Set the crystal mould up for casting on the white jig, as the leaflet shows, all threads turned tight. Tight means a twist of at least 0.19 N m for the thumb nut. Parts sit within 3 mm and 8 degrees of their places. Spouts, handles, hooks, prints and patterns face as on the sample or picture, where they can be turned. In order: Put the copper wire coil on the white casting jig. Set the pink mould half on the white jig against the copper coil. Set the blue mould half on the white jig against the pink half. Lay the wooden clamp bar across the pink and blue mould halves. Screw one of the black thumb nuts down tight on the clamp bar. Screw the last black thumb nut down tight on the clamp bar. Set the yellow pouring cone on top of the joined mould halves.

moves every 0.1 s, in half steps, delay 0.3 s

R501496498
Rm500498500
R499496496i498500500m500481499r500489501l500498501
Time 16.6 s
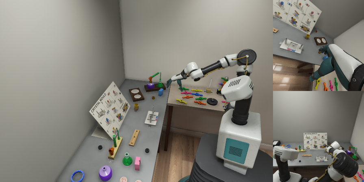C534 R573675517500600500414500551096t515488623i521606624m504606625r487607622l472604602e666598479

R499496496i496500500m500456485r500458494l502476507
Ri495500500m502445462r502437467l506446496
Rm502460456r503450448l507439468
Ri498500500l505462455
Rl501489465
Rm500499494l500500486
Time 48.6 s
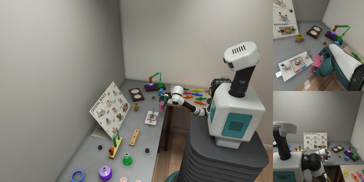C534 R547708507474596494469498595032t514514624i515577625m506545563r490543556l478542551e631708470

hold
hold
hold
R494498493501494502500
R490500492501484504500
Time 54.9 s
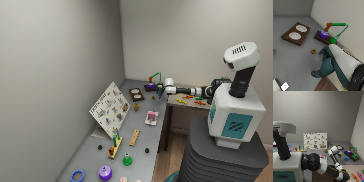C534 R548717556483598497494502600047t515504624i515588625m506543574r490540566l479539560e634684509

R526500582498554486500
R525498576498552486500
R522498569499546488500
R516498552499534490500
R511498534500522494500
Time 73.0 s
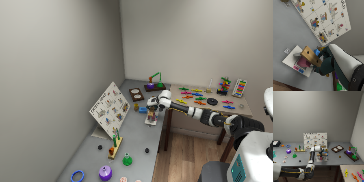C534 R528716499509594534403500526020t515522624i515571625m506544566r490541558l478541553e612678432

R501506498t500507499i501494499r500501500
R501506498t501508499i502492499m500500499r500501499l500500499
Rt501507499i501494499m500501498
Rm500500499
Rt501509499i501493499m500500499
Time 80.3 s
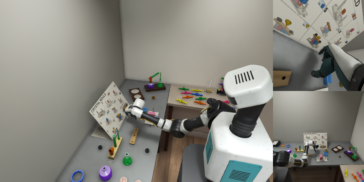C534 R485725490515597520417502556047t515504624i515589625m506543574r490540566l479539559e565695428

R528498534498530507500
R537498546496542509500
R544500555495550512500
R547500558495554514500
R547500558495554514500
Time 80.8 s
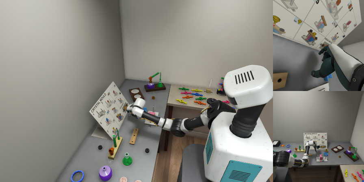C534 R488725495515598516426500568047t515504624i515589625m506543574r490540566l479539559e566695430

R546500556495552512500
R547500558495554512500
R547500558495554512500
R545498552497550511500
R541498545497544511500
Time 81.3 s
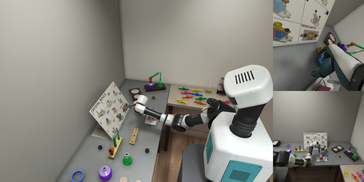C534 R501726511508600505470498595047t515504624i515589625m506543574r490540566l479539559e569691438

R530498533498534509500
R521498523499524504500
R511496511501512502500
hold
R501496498500502500500
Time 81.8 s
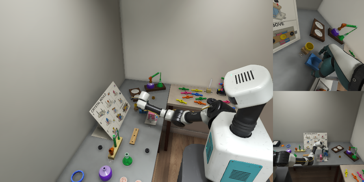C534 R509727522501600500504500600047t515504624i515589625m506543574r490540566l479539559e569687443

R501496498
R501496498500500500500
hold
hold
R499504498t500503500i500496500
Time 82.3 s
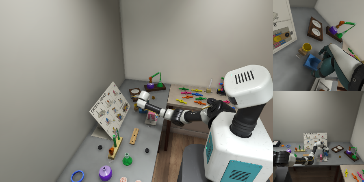C534 R510727523500600500508500600047t515504624i515589625m506543574r490540566l479539559e568685444

R499516498t501508500i501491500m500500499r500500498l500500499
R499528498t500503500i500496500m500501500r500501500l500500501
R499534498t500508500i500492500m500500498r500500498l500500499
R501532498t500504500i500495500m500500501r500500501l500500501
R501524498t500504500i500495500
R501512498t500499500i500499500
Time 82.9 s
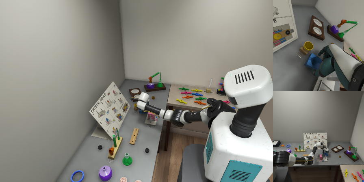C534 R509733523500600500508500600037t515510624i515582625m506544573r490540565l479539559e567686442

Rt500505500i500495500m500500499r500500499l500500499
Rt501511499i501489499m500500497r500500497l501500497
Rt501515498i501486498
Rm500500497r500500497l501501497
Rt501515498i502485498m500500497r500500497
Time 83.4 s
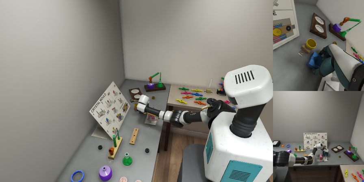C534 R509737523500600500508500600032t515513624i515577625m506544573r490540565l479539558e566686442

Rm500500497r500500497l500500498
Rm500500497r500500497l500500498
Rm500500497r500500497l500500498
R501490496500498500500
R499478496500494500500t501515498m500500497r500501498l500501498
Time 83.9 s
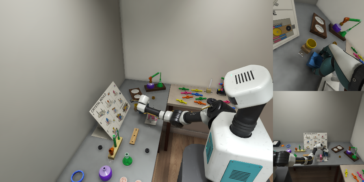C534 R509737523500600500508500600031t515514624i516577625m506544568r490540560l479540555e566686442

R495470491500482500500
R493470481500464500500
R493478473500450500500m500501498r499501499l500501499
R492478471501444502500
R492480469501442502500
